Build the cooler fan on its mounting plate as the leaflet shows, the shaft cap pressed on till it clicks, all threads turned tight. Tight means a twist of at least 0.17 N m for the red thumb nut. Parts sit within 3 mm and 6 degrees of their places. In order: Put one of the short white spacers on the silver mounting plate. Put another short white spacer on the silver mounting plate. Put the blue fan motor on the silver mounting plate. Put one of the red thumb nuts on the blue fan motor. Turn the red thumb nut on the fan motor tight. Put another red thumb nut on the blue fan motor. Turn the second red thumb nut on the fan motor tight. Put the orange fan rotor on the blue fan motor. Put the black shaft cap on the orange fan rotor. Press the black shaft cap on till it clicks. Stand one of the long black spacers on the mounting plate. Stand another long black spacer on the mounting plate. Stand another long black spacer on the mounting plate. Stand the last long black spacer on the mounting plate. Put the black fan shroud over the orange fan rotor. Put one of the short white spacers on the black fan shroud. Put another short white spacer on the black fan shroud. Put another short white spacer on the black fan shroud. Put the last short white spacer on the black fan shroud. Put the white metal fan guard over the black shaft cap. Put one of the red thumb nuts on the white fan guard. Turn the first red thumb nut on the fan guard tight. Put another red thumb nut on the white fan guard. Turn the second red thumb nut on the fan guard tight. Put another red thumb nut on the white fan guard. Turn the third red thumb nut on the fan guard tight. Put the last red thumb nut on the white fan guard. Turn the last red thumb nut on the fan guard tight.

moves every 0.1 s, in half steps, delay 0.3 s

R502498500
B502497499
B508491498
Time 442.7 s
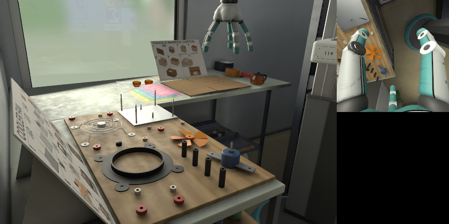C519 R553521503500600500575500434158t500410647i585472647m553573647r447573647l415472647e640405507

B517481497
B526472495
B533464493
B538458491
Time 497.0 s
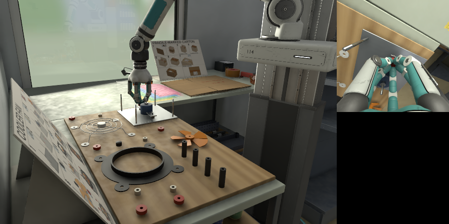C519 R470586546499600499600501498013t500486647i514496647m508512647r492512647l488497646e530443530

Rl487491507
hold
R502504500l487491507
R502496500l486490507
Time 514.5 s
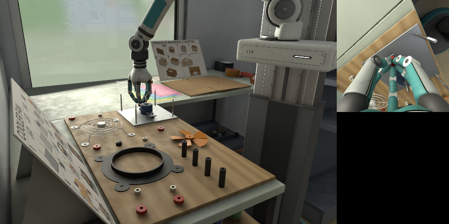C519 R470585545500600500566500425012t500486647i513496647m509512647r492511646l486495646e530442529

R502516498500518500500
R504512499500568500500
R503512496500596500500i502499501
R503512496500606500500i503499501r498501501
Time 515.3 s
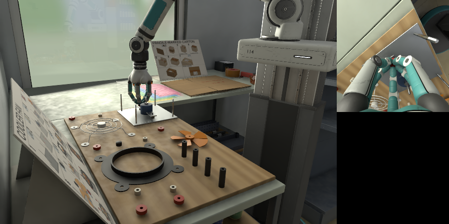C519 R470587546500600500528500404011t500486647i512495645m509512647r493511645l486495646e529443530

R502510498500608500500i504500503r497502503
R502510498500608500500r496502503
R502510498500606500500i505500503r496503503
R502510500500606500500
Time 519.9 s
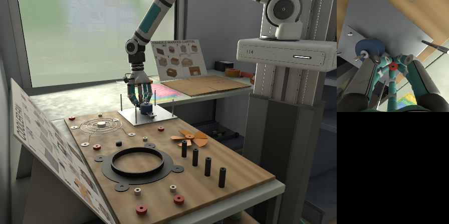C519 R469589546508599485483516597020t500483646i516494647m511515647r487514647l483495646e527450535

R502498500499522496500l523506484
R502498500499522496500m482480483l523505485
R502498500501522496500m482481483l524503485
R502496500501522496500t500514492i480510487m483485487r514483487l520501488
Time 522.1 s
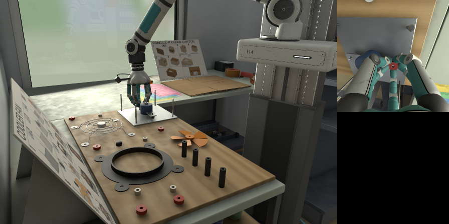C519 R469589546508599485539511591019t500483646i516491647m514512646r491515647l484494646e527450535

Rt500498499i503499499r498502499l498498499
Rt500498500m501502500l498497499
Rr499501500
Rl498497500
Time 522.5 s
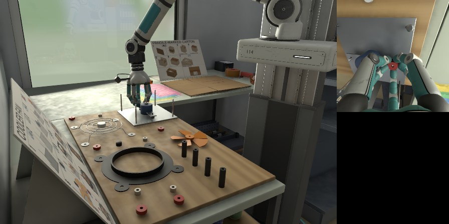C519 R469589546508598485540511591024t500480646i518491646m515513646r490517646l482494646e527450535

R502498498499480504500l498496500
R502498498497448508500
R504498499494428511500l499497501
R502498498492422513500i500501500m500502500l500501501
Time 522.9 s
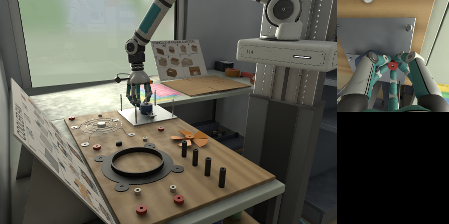C519 R469589546508598485536511593027t500479646i520490646m516514646r489518646l480493645e527450535

R502498500494442509500i501502501m499503501r499500501l500502501
R502498500497472504500t500499501m498503501
Ri501502500m498502500r499500500l500502500
Ri500502500m498501500r500499500l499501500
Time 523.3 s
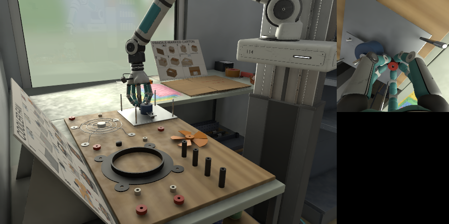C519 R469589546508598484486517598028t500479646i520491646m516516646r488518646l479491646e527450535

Rt500504500i497502500m496497500r502496500l503502500
Rt500506500i496502500l504502500
Rt500506500i495502500m497496500r500499500
Rt500501499i495502500m496495499l504501500
Rt500500499i495502500m499499499l501500500
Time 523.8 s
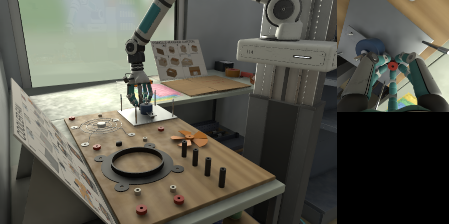C519 R469589546509598484482517597025t500480647i520493647m512517647r488517647l480493646e527450535

Rt500507497i494502497m495493496r505492496l506502497
Rt500515493i486505490m490485490r511485490l516505490
Rt500520489i478507484m485479484r517478484l524508484
R504498499500506500500t500520489i477508484m484478483r517477483l524508484
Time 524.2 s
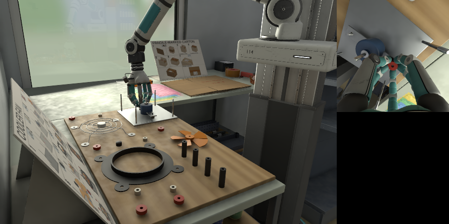C519 R469589546509598484483517597023t500482647i516495647m511515647r487517647l482494647e527450535

R504498499502514498500m484478482r517477482
R502498500501520496500t500519489
R502498500501522496500r516476482
R502498500500522498500
R502498500500522498500i479511485m482480483r513475483l523505485
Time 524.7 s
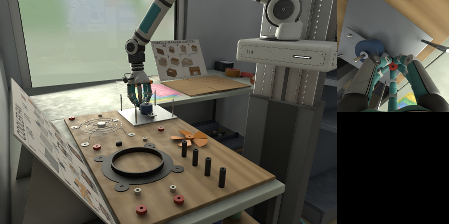C519 R469589546508599486488515598021t500483647i515494646m511515647r489518647l484495646e527450534

R502498500501522496500l524503485
R502498500501522496500
R502498500500522498500i479514484m480482484r511476484l524501485
R502498500500524498500
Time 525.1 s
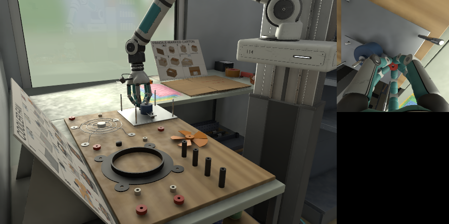C519 R469589546508599486507514599020t500484647i514492646m512512646r492518647l483497646e527450534

R502498500501524496500i480516484m479484484r510477485l525499485
R502498500501524496500
R502498500501524496500i481518484m477485483r509477485l525497485
R502498500501524496500l526496485
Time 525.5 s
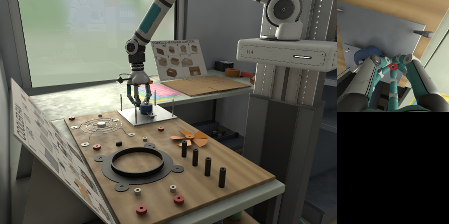C519 R469589546508599485523513596018t500484647i514491646m513511646r492516646l483498646e527450535

R502498500501518496500
Ri482520484m475486483r508476485l526494484
Ri482520484m474487483l527493484
hold
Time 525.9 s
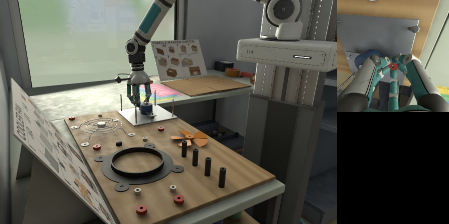C519 R469590546508599485538511592018t500484647i514491645m514511646r492516646l483498646e527450535

Rm476486483r510478485l526494484
Rt500508496i490507494m490492494r504489494l513500494
Rt500499500i500499500m501500500r501500500l500501500
Rr500501500
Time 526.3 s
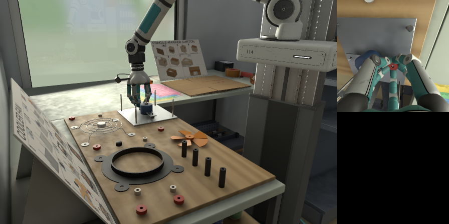C519 R469590546508599485539511591018t500484647i514492645m513512646r490515646l483497646e527450535

Ri501500500m501501500l500499500
Rt500500499r499500499l500499499
Rt500499499i501501499m501501499r499500499l499498499
Rt500496499i504500499m502504499r497502499l497497499
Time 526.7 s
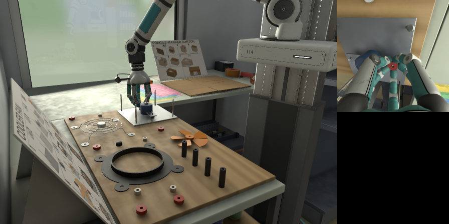C519 R469589546508598485540511591022t500482647i515490646m514512647r490517647l481498646e527450535

Rl496497500
Rt500498500m501502500r499502500l497499500
Ri501500501m500501501r500500501l499499501
R502498498499480504500l499499501
R502498498497450508500
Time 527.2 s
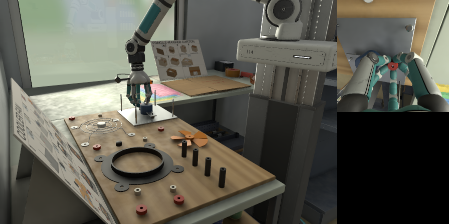C519 R469590546508598484540511591028t500478646i518490645m516515646r488519646l479496645e527450535

R502496498494428511500t500499500i500501500m499500500l500499500
R502498500494422513500i501502500m498501500r499499500l501499500
R504498501494442509500i502503500m498502500l501498500
R504498501497472504500i502502501r499500500
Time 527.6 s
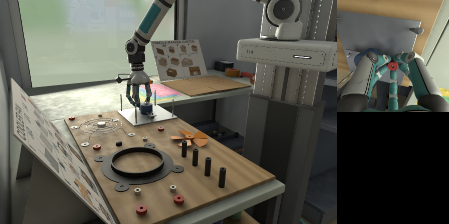C519 R469589546509598485524513596029t500478646i519490646m516516646r488519647l478495646e527450535

Rm499501500
Rr500499500l499499500
Rt500503500i497502500m497497500r502497500l503500500
Rt500507500i495502500r503496500l506502500
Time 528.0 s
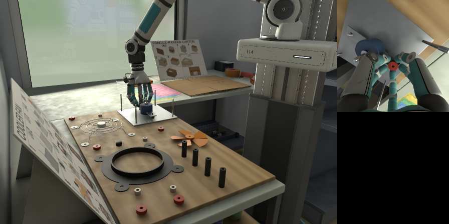C519 R470589546509598485482517597029t500477646i521492646m514518646r487518647l479494646e527450535

Rt500507500i495502500m497496500r503496500l509503500
Ri495502500m499500500r500500499l504501501
Rt500503498i494502497m496495497r504494497l504501498
Rt500510494i485505491m490487491r510487491l513504491
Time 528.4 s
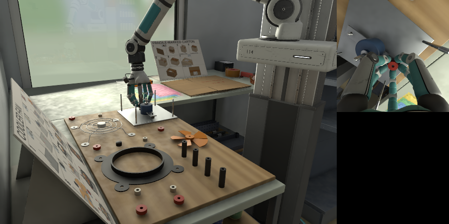C519 R470589546509598485483517597023t500481647i518494647m512516647r488516647l482494646e527450535

Rt500515490i478507485m486480485r516481485l521507485
Rt500512493i483505489m488484489r514485489l516506489
R502496500500506500500t500513493i481506488m487483488r516484488l517507489
R502496500500514498500t500515491i479506486m486481485r517483485l519508486
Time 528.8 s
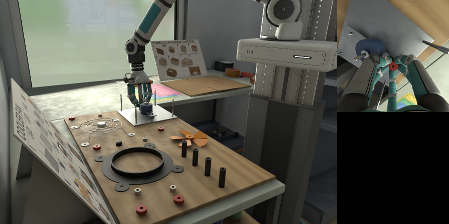C519 R470590546509598485483516597021t500483646i516495646m512515646r487514647l484494646e527450535

R500496500500520498500t500517490i477507484m484479483r519481483l522509485
R500496500500522498500l521508485
R500496500501522496500i477508484
R500496500501522496500i477509484m482481484l521506486
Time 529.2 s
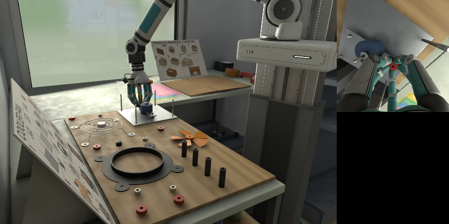C519 R470590546508599485492516598020t500483646i516494646m513514646r488514647l484495645e527450535

R500496500501522496500
R500496502500524498500i478510485m481482485r515479484l522503486
R500496502500524498500
R500496500503522496500i479513485m481483485r513478484l523501486
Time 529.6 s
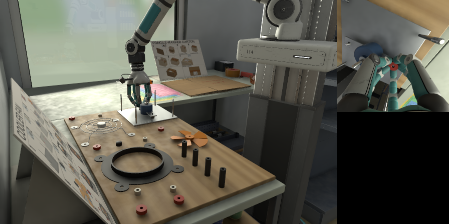C519 R470590546509598485508514599020t500483646i515493646m513513646r491516646l484497645e527450535

R500496500503522496500
R502496500501524496500i481515485m480485485r511478484l524499485
R502496500501524496500i481516485r510477484l524498485
R502496500503524496500i482517485m478486485r508476485l525496485
